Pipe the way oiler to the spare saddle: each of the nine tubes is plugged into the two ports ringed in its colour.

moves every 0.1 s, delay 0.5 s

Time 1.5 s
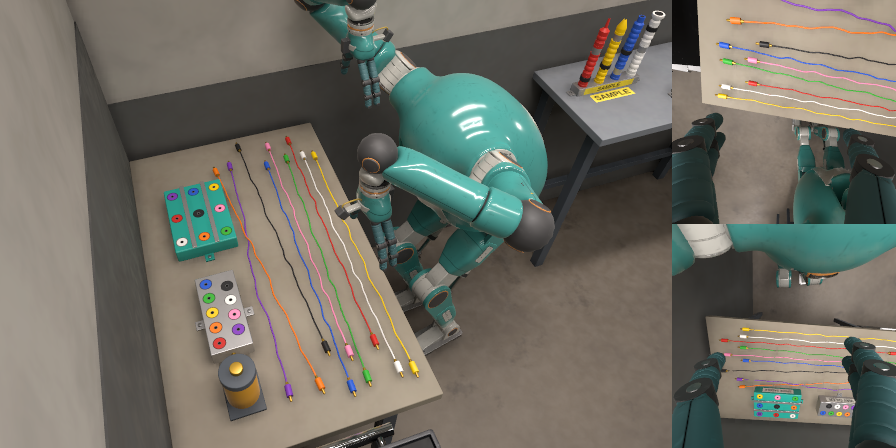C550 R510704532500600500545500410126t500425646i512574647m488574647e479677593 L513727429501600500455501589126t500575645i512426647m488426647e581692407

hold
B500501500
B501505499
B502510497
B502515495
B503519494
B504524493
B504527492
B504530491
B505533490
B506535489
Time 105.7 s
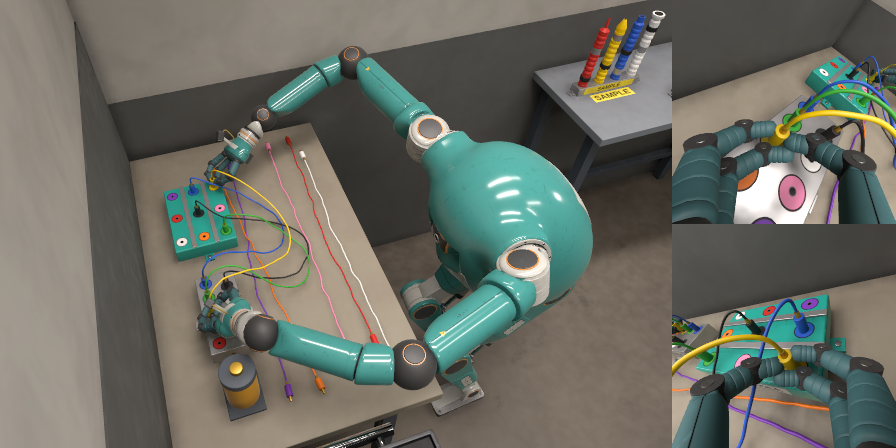C550 R410777518441545433444536574000t500491629i512514632m488496626e508728590 L424778419442554560552468579000t500508630i512485633m488503626e530746366

R499490501t500522481i500473483m500490492
Rt500519484i500475485m500492494
Rt500517487i500477488m500494496
Rt500513490i500480490m500497498
Rt500511492i500482492m500499499
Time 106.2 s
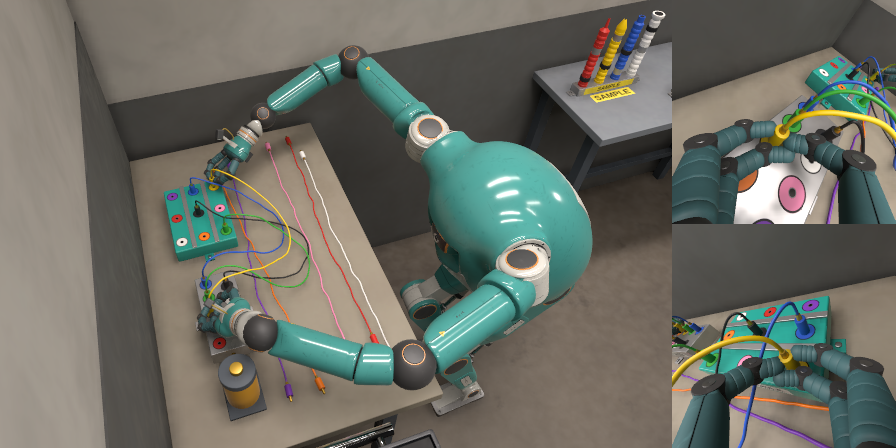C550 R410774518441545433444536574000t500492629i512514633m488496626e508728590 L424778419442554560552467579000t500508629i512485633m488504626e531746366

hold
hold
hold
hold
R500502499500500499500
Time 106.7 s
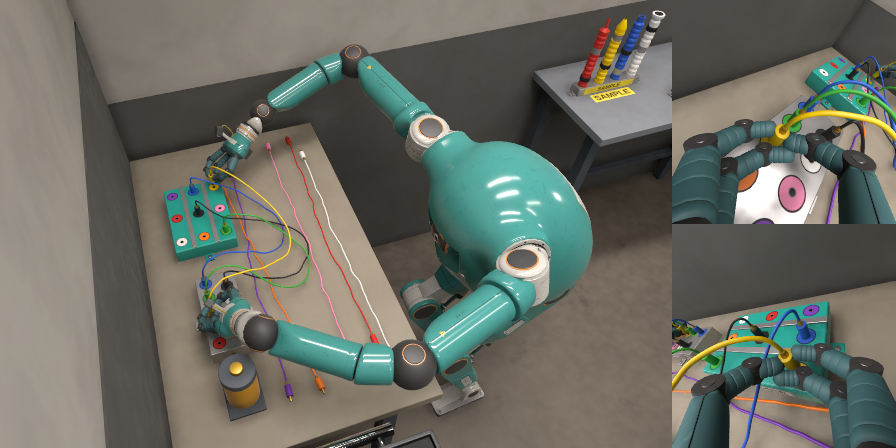C550 R410773518441545433444536574000t500492630i512514633m488496627e509727590 L424778419442554560552467579000t500508629i512485633m488504626e530746366

R500504498501500498500
R500504499
R500503499
R500504500
R500505500
R500507500
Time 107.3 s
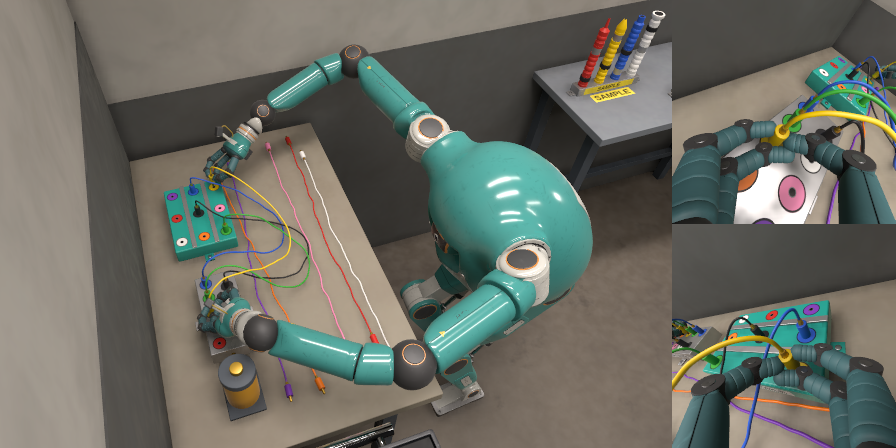C550 R410773518442546433444537574000t500492630i512514633m488497627e509727590 L424778419442554560552467579000t500508629i512485633m488504626e530746366

R500509500
R500509500t500513491i500481490m500498498
Rt500515489i500479489m500496497
Rt500517487i500478487m500494496
Rt500519485i500476486m500493495
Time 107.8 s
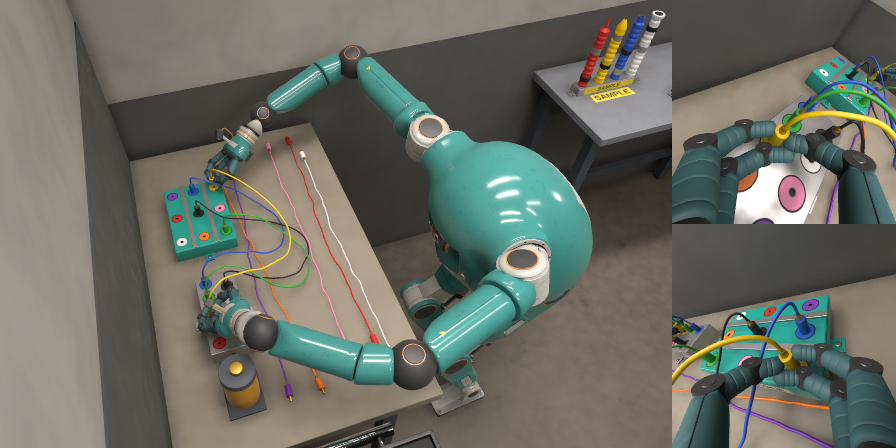C550 R410775518442547434444536575000t500492630i512514633m488497627e508727590 L424778419442554560552467579000t500508629i512485633m488504626e530746366

Rt500522481i500473483m500490492 L500507500
R500508500500497499500t500522480i500472482e498508501 L499510500499503498500
R500511500499496499500m500490492e497512501 L499513500498504497500
R499514500499503499500 L499515500498497497500
R500514499500510499500 L499515500499490498500
R500513499500508499500 L500515500500492498500
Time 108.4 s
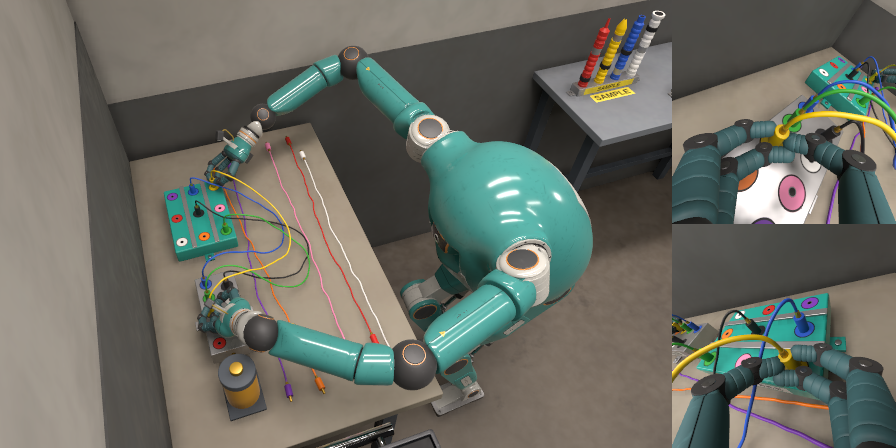C550 R410776518441546434444536575000t500492630i512514633m488496626e508728590 L424778419442554560552467579000t500508629i512485633m488504626e530746366

R500513499500503498500
hold
hold
hold
hold
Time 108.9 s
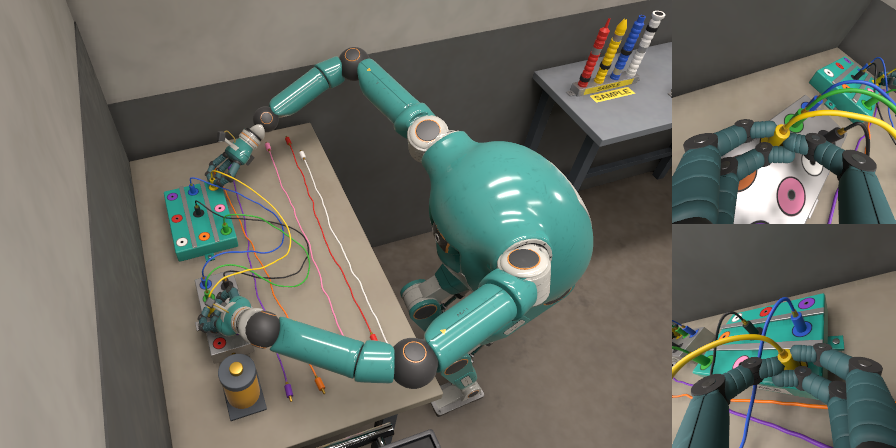C550 R410777518437545437448537577000t500492630i512514633m488495626e508729590 L424779419439555556547468582000t500508629i512485632m488504625e530745367

hold
R501513497503501495500 L500515499497498495500
R502514497506503492500 L501515499494496493500
R502514498507504491500 L501515499493496492500
R502514500509501490500 L501515497492500491500
R502513502511497488500 L501515497491503489500
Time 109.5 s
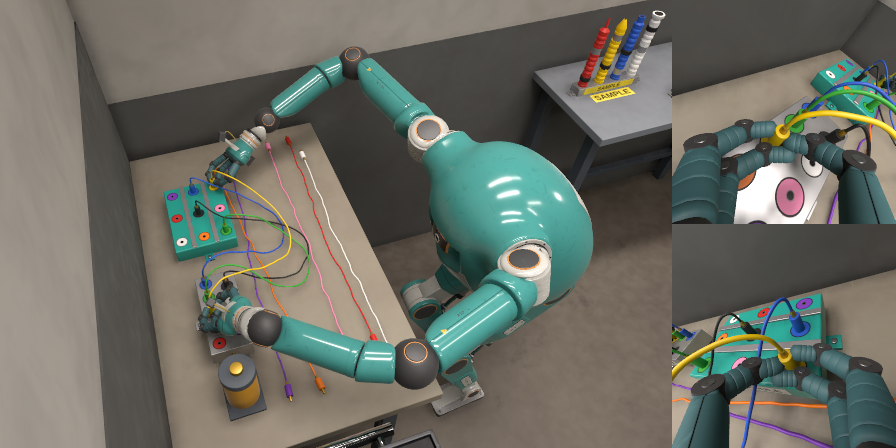C550 R410777518436545437449537578000t500492630i512514633m488495626e508729590 L424779419438555556546468583000t500508629i512485632m488504625e531744366

R502512502512499487500 L502515497491501488500
R502512502512504487500 L502515497491496489500
R502514502509508491500 L502517497493493492500
R502516502505508495500 L503518497497492495500
R502517503502500497500 L502515497499500497500
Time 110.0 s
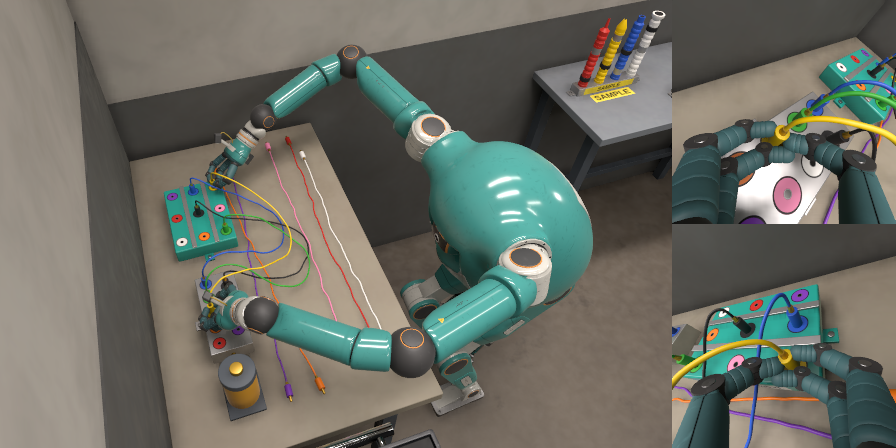C550 R410778518441559445455532583000t500492629i512514633m488495626e507726588 L423780419442566548541472587000t500508629i512485632m488504625e529739369

R503517504502491496500 L502516496499510497500
R503518505502486496500 L502516496499515497500
R502516505502485497500 L502515496498515497500
R502508504503491496500e496499496 L502507496
R502500503504499495500 L502500497499501497500
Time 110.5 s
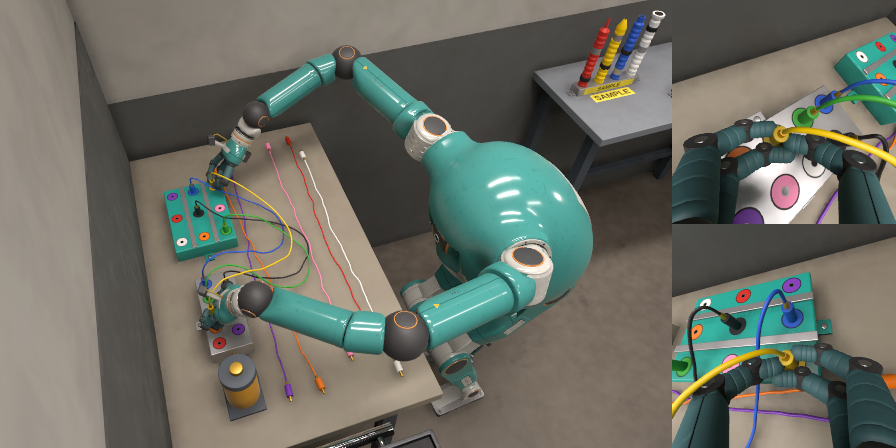C550 R410778517445572457464526590000t500492629i512514633m488495626e503724584 L424781419446576537532477592000t500507629i512485633m488504625e526733375

R502502502503505497500 L502501497500496498500
R502505501501507499500 L502504498500493500500
R502507501500509499500 L502506498500491500500
R502508501500510499500 L502507498500490499500e505492493
R502508501501507499500 L502508498499492498500
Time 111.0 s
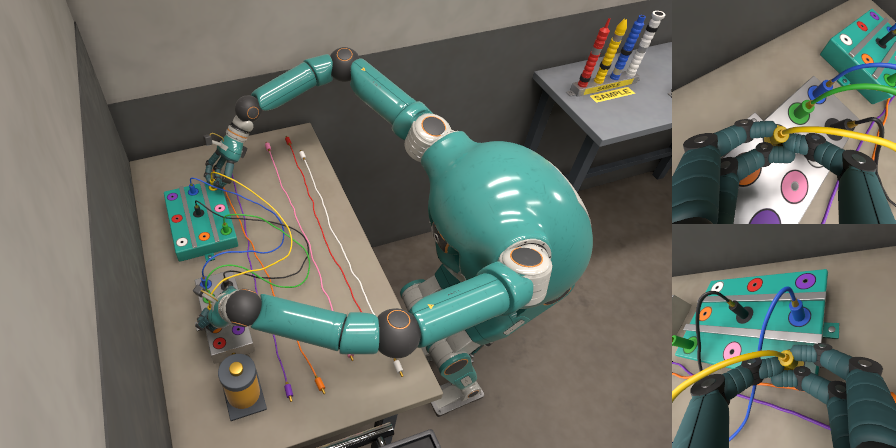C550 R410778518456574449448525582000t500492629i512514633m488495626e502725583 L424781419456577546549477584000t500507629i512485633m488504625e523737378

R502508501501503498500
hold
hold
R501506501t500520483i500475484m500493494 L501506498t500487491i500517492m500505497
R501503501t500510491i500484490m500504499 L501504499t500499500i500502500m500501500
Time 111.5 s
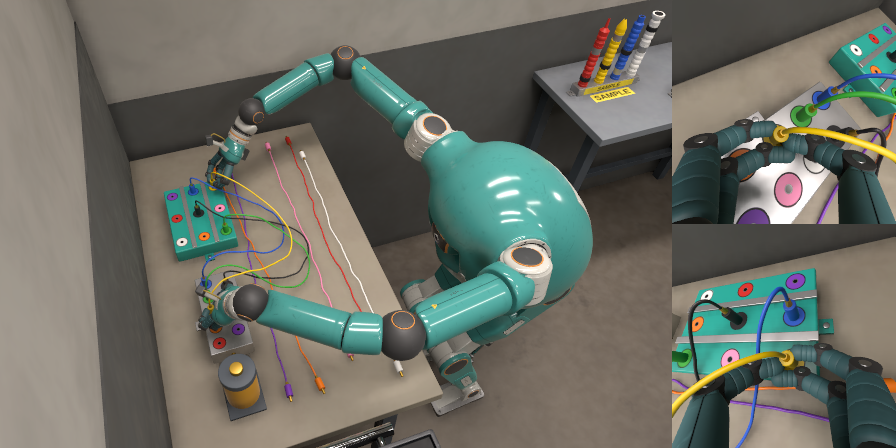C550 R410778518449574456460525588000t500492629i512514633m488495626e502724583 L424781419450576540537477590000t500507629i512485633m488504625e525734376

R500500501t500495500i500498496m500517504 L500501499t500501500i500499500m500499500
R499497501t500489500i500503497m500518504 L499499499t500502500i500498500m500497500
R499493502t500489501i500503498m500519505 L498495499t500503499i500497499m500495500
R500489502t500492501i500504499m500512503 L499490498t500507500i500495499m500488502
R504481505t500497501i500502500m500509502 L502479495t500510502i500493498m500482504
R508472509501499500500t500499500m500504501 L505468493t500509502i500497498m500483505
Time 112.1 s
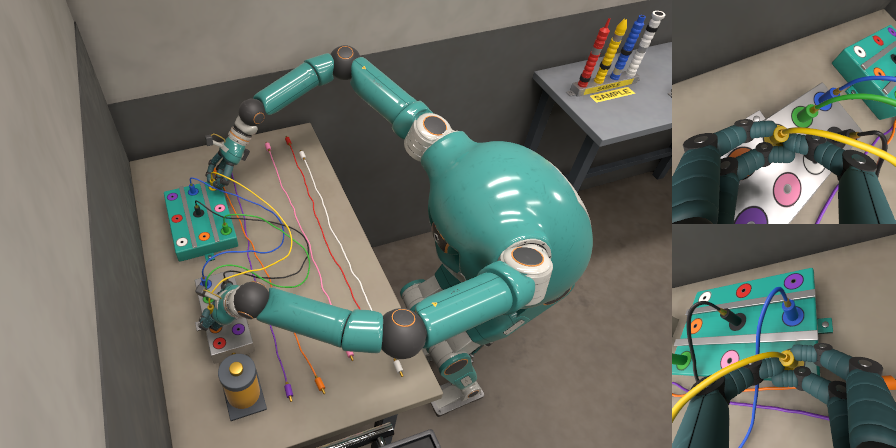C550 R410778518450575457461525589000t500492629i512514633m488495626e502723583 L424781419450577539535477591000t500508629i512485633m488504626e525733376

R511470512505492500500m500501500 L509458494498501498500t500505500i500502498m500489503
R511476513509484500500 L513455492495502496500i500504499m500494502
R510484516512479500500 L521462486489504491500
R509491518513477499500 L529473481484505486500i500502500
R509496519513477499500 L535488478481506484500
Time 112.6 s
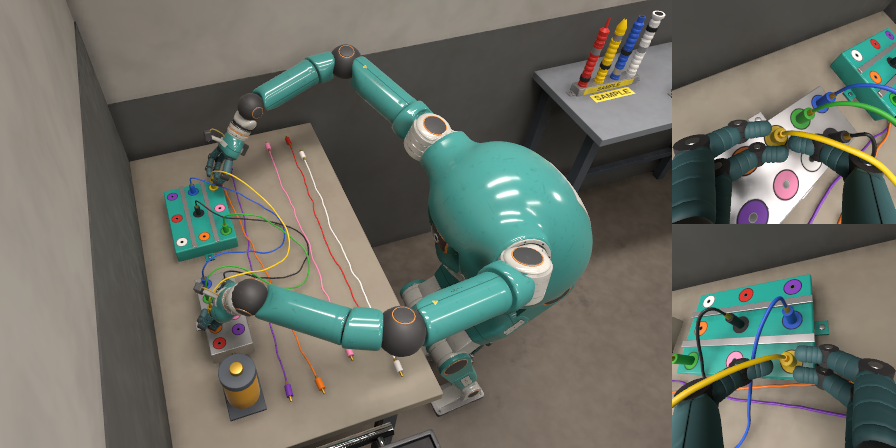C550 R410773519450576457462525589020t500480630i512519630m488517631e503723584 L424776417450578539535477591011t500515629i512479632m488494627e525731376

R509502520513477500500 L539501476480507484500
R509505520513476500500e498496497 L541510474480507483500e507485500
R509507520513476500500 L540512475480506483500
R508508520513477500500 L539514476480506483500
R508510519513477500500 L539517476480506484500
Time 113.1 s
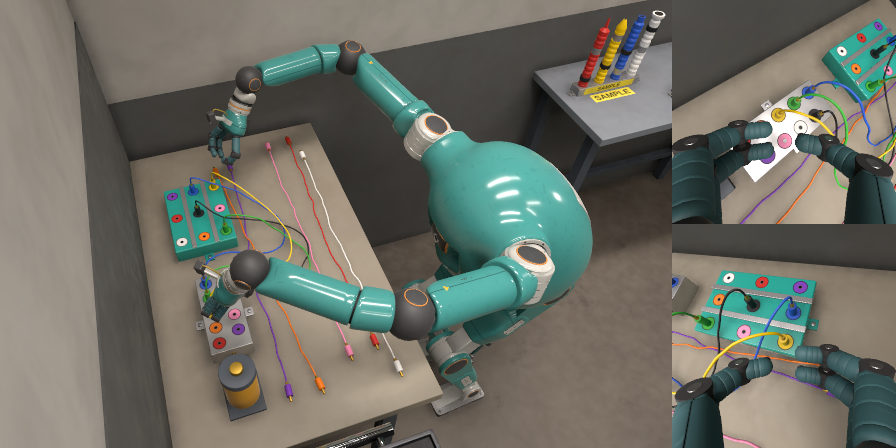C550 R417762527462582458437511577021t500480629i512519630m488518631e505721586 L434756411462588529537486592021t500520629i512481631m488483630e528717378

R508510518513477500500 L538519476480507484500
R508511517513477500500 L538520477480507483500
R508513517513477500500 L537522478481506483500
R508514517513476500500 L536525479481506484500
R507515515514476500500 L534526480481506484500
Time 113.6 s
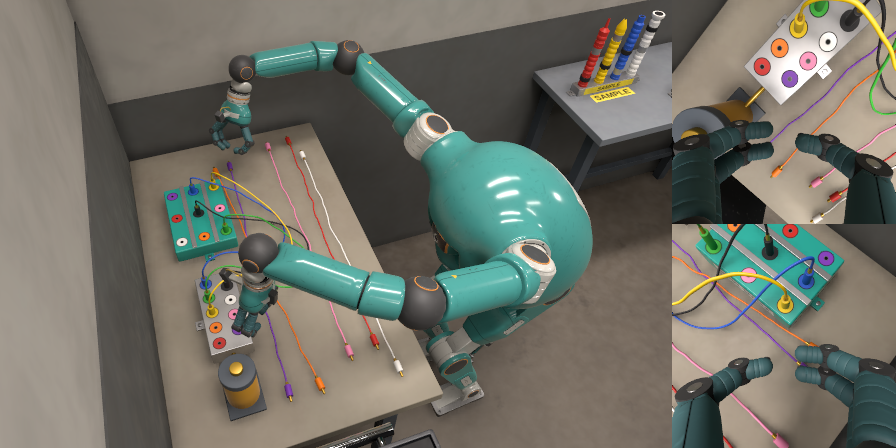C550 R422765538479592466410496544021t500480629i512519630m488518631e504720584 L456760397492600496547507588021t500520629i512482631m488483630e531710378

R506517513513478500500 L530527482483505485500e496504503
R505520510511481499500 L521527487487504489500e494507504
R504519507508485499500 L512523493491503493500
R502512503504492500500 L506515497
R500504501 L502505499499500499500
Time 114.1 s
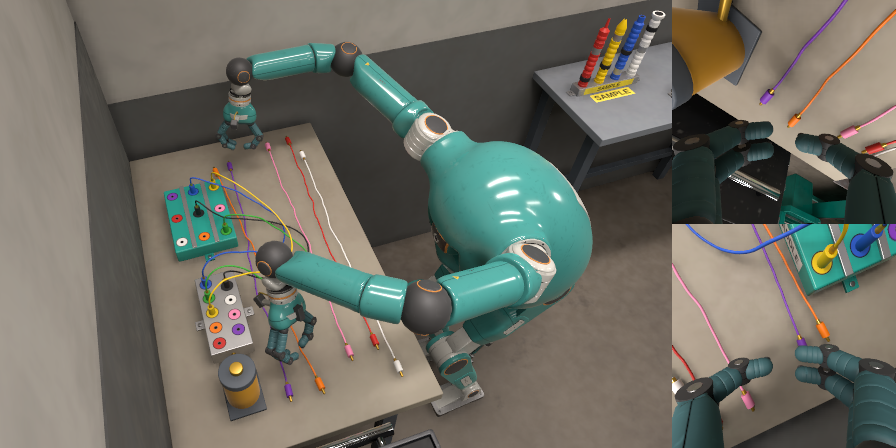C550 R427771548490598482401490500021t500480629i512519630m488518631e503721583 L477771383518590460562521576021t500520629i512482631m488483630e533710375

hold
hold
Ri500488503m500488503
Ri500505507m500506507
Ri500519507m500519507
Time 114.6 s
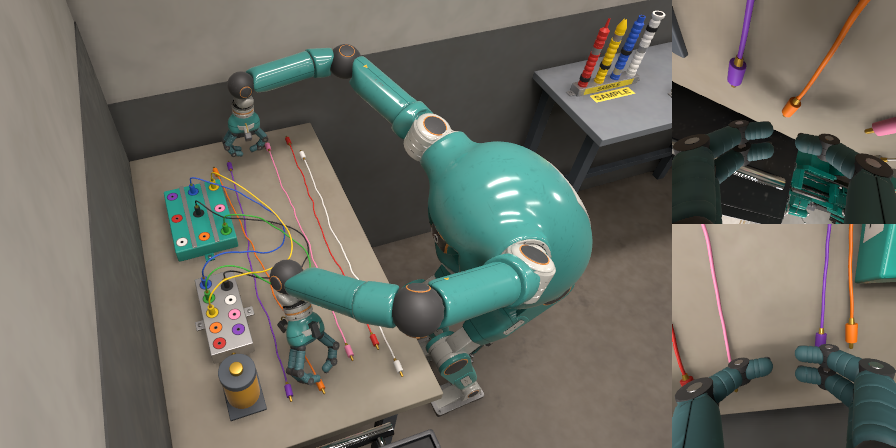C550 R429780553493600497406493468021t500480629i512519630m488518631e502722583 L487783377530575441571525566021t500520629i512482631m488483630e531713376

Ri500520507m500521507
Ri500515505m500515505
Ri500510504m500510504
Ri500509504m500509504
Ri500508504m500509504
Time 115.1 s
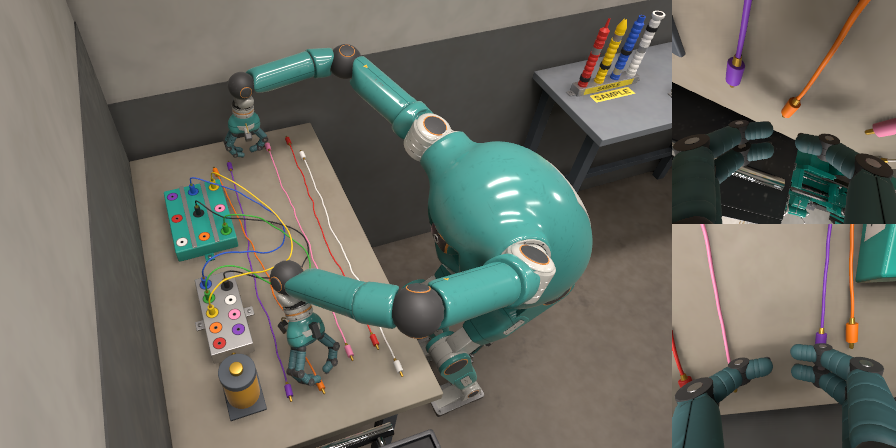C550 R429780553493600497405493468020t500480629i512518636m488518636e502723583 L487783377530575441571524567021t500520629i512482631m488483630e531713376

Ri500508503m500509503
Ri500509503m500509503
Ri500509502m500509502
Ri500509502m500510502
R500502500i500510501m500510501
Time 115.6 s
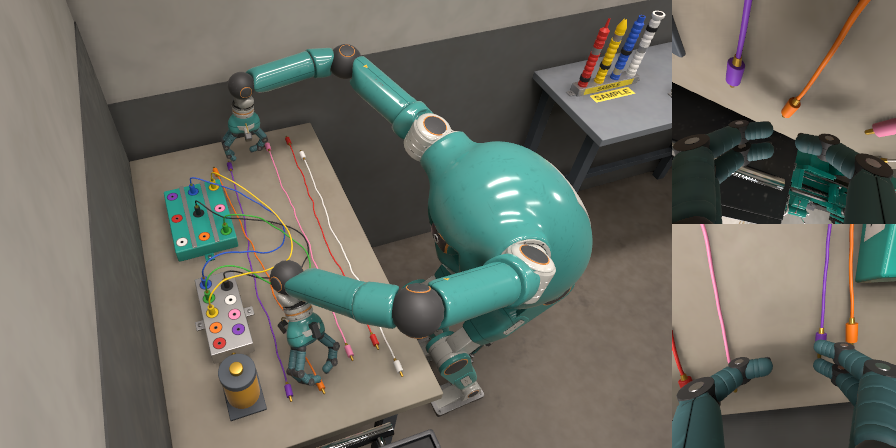C550 R429780553493600497405493468044t500480629i512541644m488542644e502723583 L487783377530575441571524567021t500520629i512482631m488483630e531713376

R500510500i500510500m500510500
R500518499i500510500m500511499e498501499
R500520499i500510499m500511498e499500499
R502516500i500509499m500509498
R509509503i500507499
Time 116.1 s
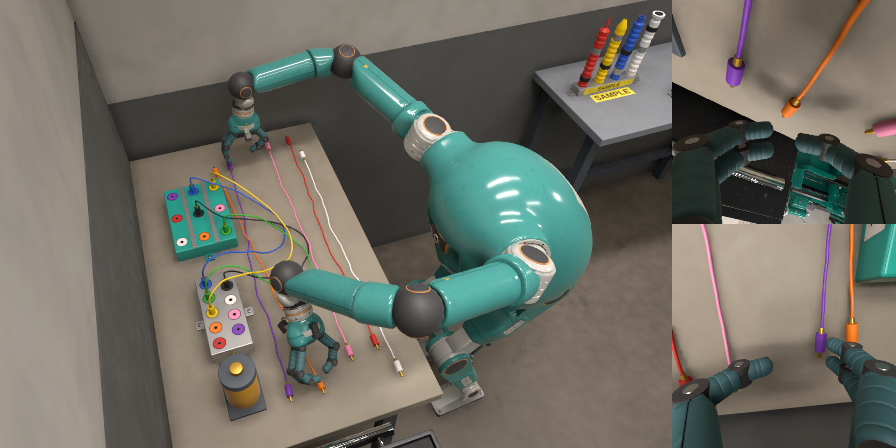C550 R429780553493600497405492468059t500480629i512555648m488557648e502723583 L487783377530575441571524567021t500520629i512482631m488483630e531713376

R517502506i500504499
R523499508
R525499508
R525500508
R524500508
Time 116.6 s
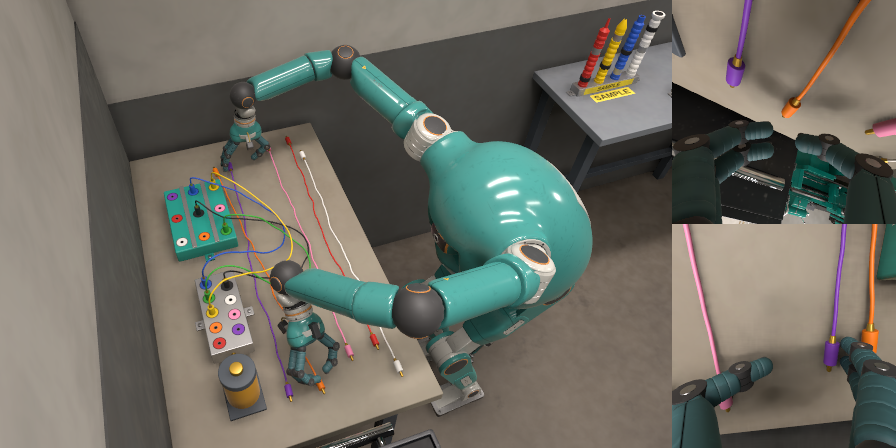C550 R429788553493600497405493468074t500480629i512571647m488573647e502723583 L487783377530575441571524567021t500520629i512482631m488483630e531713376

R523500508
R520499507
R510497504
R501494501
R498484499
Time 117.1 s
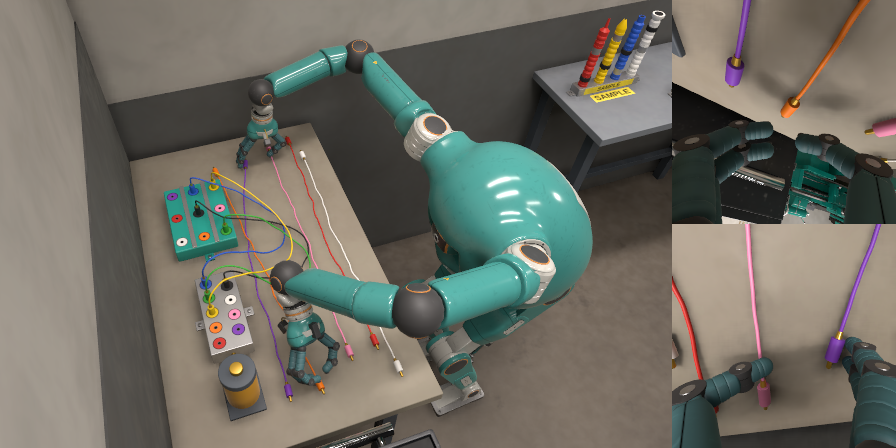C550 R442789557493600497405492468076t500481629i512574647m488574646e512724592 L487783377530575441571524567021t500520629i512482631m488483630e531713376

R498476499
R499482500501500500500
R500494500
hold
hold
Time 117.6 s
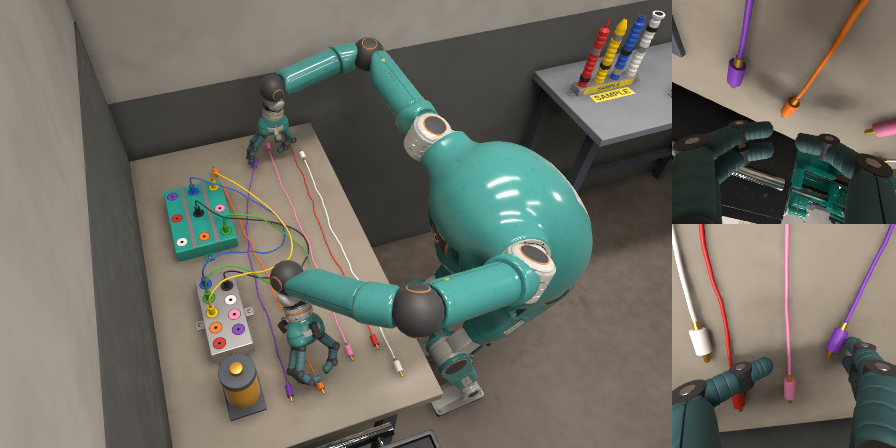C550 R448787560493600497405493468076t500481629i512574647m488574646e519725596 L487783377530575441571524567021t500520629i512482631m488483630e531713376

R488500495
R476501489
R467501484
R462500483
R459500482e466494469
